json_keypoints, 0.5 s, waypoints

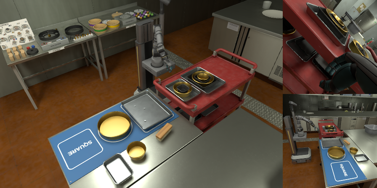R 416 -143 876, 0 0 -100, 100 1 0, 24, tips 13 21 105, 18 57 105, 4 58 105. Base. Camera 1598 -1257 1990, -63 41 -66, 58 81 -5
{"arm": {"points": [416.2, -142.8, 995.5, 394.0, -142.7, 875.5, 438.4, -142.3, 875.5], "thumb": [12.7, 20.6, 104.6], "index": [17.8, 57.5, 105.4], "middle": [3.7, 57.7, 104.9]}, "base": [0.0, 0.0, 0.000]}

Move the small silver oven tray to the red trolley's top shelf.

{"arm": {"points": [416.1, -142.8, 951.3, 394.1, -142.7, 831.3, 437.9, -142.3, 831.3], "thumb": [12.9, 20.1, 104.3], "index": [17.8, 57.4, 105.4], "middle": [3.7, 57.4, 104.9]}}
